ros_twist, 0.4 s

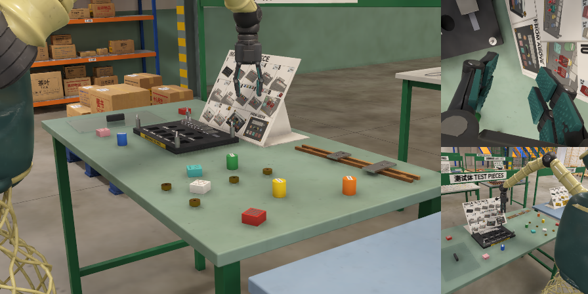R 858 -100 176, -1 0 -100, 78 -63 -1, 53. Base. Camera -268 -1333 466, 61 75 -27, 77 -64 -3

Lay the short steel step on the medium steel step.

twist: {linear: {x: 0.036, y: -0.284, z: 0.000}, angular: {x: 0.01, y: -0.02, z: -0.59}}
gripper: {position: 0.053}
cmd_vel: {linear: {x: 0.000, y: 0.000}, angular: {z: 0.000}}
